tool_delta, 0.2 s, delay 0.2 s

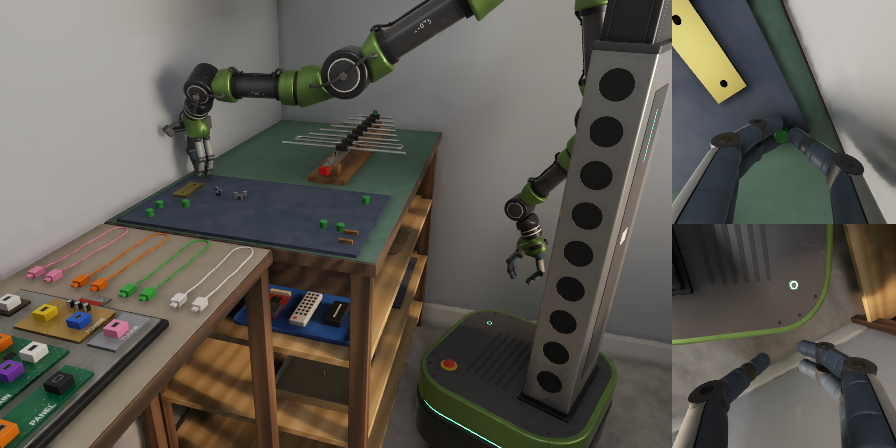R 598 845 1415, -9 99 8, -76 -12 64, 30, tips 0 -24 146, 12 23 147, -12 23 147. L -351 433 1264, 0 100 0, -64 0 77, 7, tips 0 13 146, 12 -10 148, -12 -13 148. Base. Camera 1260, 0 42 91, 100 0 0

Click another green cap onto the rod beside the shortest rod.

R500500500500500500499t500500501 L500500500500500500493t500493496i500504497m500506498 B500500500
